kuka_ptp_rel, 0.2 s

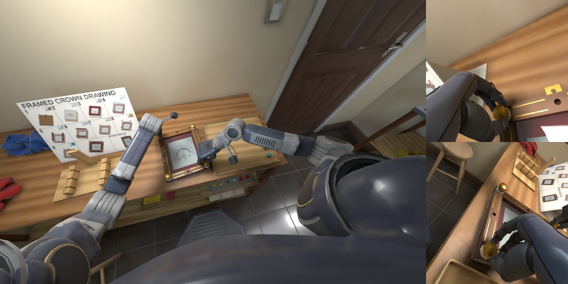R joints 51 56 -102 99 78 -55 -42, 383 -52 852, 1 0 -100, 6 100 0, 2, tips 13 39 122, 23 67 125, 4 44 121, -10 40 59, -21 40 53. L joints 22 37 -54 77 -1 -77 55, 593 162 852, 0 0 -100, -92 -39 0, 15, tips 15 -30 124, 25 -60 125, 6 -60 124, -11 -43 55, -22 -42 51. Torso joints 620. Base. Head -13 57. Camera 101 -16 1467, 52 -12 -84, -22 -97 0

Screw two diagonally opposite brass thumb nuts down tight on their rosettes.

R: PTP_REL {A1 0.13, A2 0.15, A3 0.09, A4 0.27, A5 0.08, A6 -0.16, A7 0.11}
R: GRIP(0.0)
R: SET_thumb({thumb_x 1.1, thumb_y -1.3, thumb_z 1.1})
R: SET_index({index_x 0.9, index_y 1.1, index_z 1.0})
R: SET_middle({middle_x 0.1, middle_y -1.8, middle_z 0.5})
R: SET_ring({ring_x 0.1, ring_y 0.9, ring_z -1.5})
R: SET_little({little_x -0.2, little_y 1.3, little_z -2.0})
L: PTP_REL {A1 0.02, A2 -0.02, A3 -0.01, A4 0.06, A5 -0.02, A6 -0.03, A7 0.00}
L: GRIP(0.6)
